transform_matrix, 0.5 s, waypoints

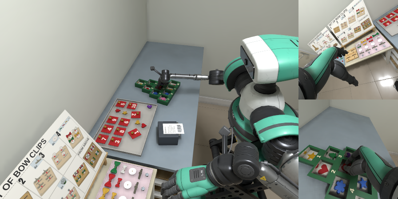R 474 -558 51, 36 -16 -92, -40 -92 1, 0, tips 15 36 125, 16 54 125, 6 44 68, -10 41 61, -21 40 55. L 365 379 360, -1 0 -100, -100 1 1, 96, tips 15 12 123, 21 -106 124, 4 -106 125, -13 -107 122, -28 -104 102. Base. Camera 446 653 928, 6 -76 -64, -100 -8 0
right matrix: 0.845 -0.397 0.358 0.474 -0.363 -0.918 -0.162 -0.558 0.392 0.007 -0.920 0.051; gripper: 0.000; thumb: 0.015 0.036 0.125; index: 0.016 0.054 0.125; middle: 0.006 0.044 0.068; ring: -0.010 0.041 0.061; little: -0.021 0.040 0.055
left matrix: -0.010 -1.000 -0.008 0.365 -1.000 0.010 -0.002 0.379 0.002 0.008 -1.000 0.360; gripper: 0.096; thumb: 0.015 0.012 0.123; index: 0.021 -0.106 0.124; middle: 0.004 -0.106 0.125; ring: -0.013 -0.107 0.122; little: -0.028 -0.104 0.102
base: 0.000 0.000 0.000

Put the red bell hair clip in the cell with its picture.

right matrix: 0.845 -0.397 0.358 0.474 -0.363 -0.918 -0.161 -0.558 0.393 0.006 -0.920 0.035; thumb: 0.016 0.041 0.123; index: 0.017 0.049 0.124; middle: 0.006 0.044 0.069; ring: -0.010 0.041 0.060
left matrix: -0.009 -1.000 -0.008 0.365 -1.000 0.009 -0.002 0.379 0.002 0.008 -1.000 0.360
